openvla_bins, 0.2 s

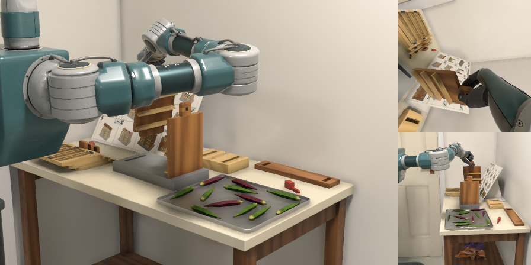R -109 -162 1732, 36 55 76, -70 -37 61, 6, tips 18 40 125, 21 62 125, 4 59 124, -10 40 66, -22 39 59. Base. Camera 1342, 0 -97 -25

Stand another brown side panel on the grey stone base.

103 140 129 140 124 134 0 128 128 128 128 128 128 128 128 128 128 128 128 128 128 128 128 128 128
